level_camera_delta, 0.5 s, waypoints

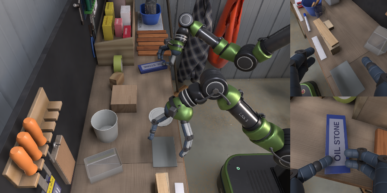R 79 743 955, -64 77 -7, -33 -18 93, 22, tips 0 -20 130, 12 19 131, -12 19 131. L 66 623 382, -31 74 -59, -83 9 55, 100, tips 0 59 145, 12 -58 147, -12 -58 147. Camera 779, 0 73 69, 100 1 0

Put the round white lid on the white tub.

R500497499500500500501t500500500i500500500m500500501 L500500498500500500501t500500500i500500500m500500500
